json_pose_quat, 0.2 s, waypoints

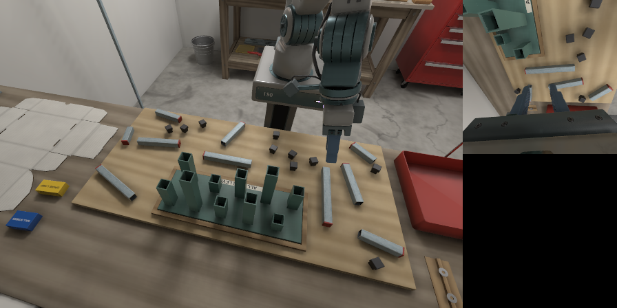R 520 107 189, 22 21 -95, -97 9 -21, 36. Base. Camera 873 -30 559, -61 -16 -77, -24 97 -1
{"arm": {"position": [0.520, 0.107, 0.189], "rotation": [0.156, -0.675, 0.721, 0.001], "gripper": 0.036}, "base": [0.000, 0.000, 0.000]}

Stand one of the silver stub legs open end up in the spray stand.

{"arm": {"position": [0.505, 0.125, 0.131], "rotation": [0.199, -0.388, 0.900, 0.000]}, "base": [0.000, 0.000, -0.001]}
